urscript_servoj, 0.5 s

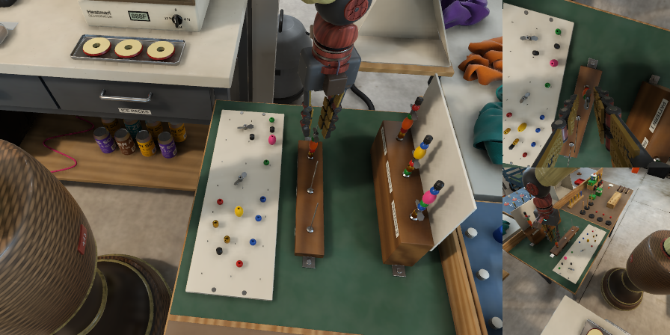R joints -8 34 21 72 0 53 96, 719 96 114, 0 0 -100, 100 3 0, 26. Torso joints 257. Camera 514 -365 665, 9 57 -82, 99 -16 -1
servoj([-0.1379, 0.5892, 0.3650, 1.2542, -0.0012, 0.9237, 1.6767])
rq_move(205)
set_torso([0.257])

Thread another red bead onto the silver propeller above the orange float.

servoj([-0.1828, 0.4777, 0.4167, 1.3807, -0.0049, 0.8567, 1.6837])
rq_move(213)
